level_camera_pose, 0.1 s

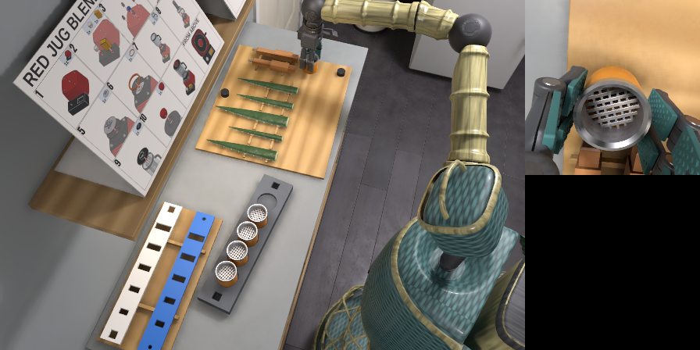R 168 1308 1280, 2 100 -1, -43 0 -90, 56. Base. Camera 2223, 0 86 52, 100 0 0
R542827570502600499457500410056 B500500500

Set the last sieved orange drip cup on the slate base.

R542827570502600499457500410052
